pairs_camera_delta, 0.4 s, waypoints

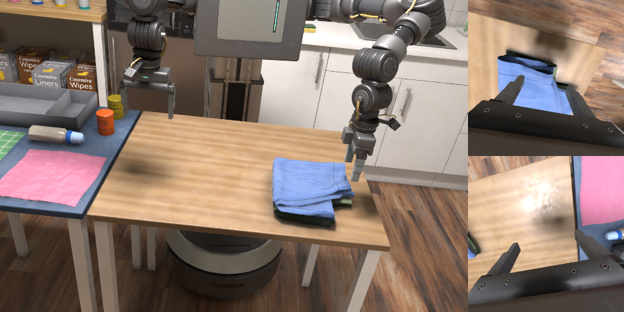R -227 -118 1124, -9 84 53, -99 -10 0, 109. L 320 30 1148, -9 84 53, -6 52 -85, 84. Base. Camera 723, 9 -85 -53

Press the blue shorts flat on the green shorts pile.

R: position x=+0 y=+0 z=+0 | L: position x=-7 y=+33 z=+1 rotation rx=-0.4 ry=+0.0 rz=+0.0 grip=-8 | base forward=+0 left=+0 turn_left=+0.0
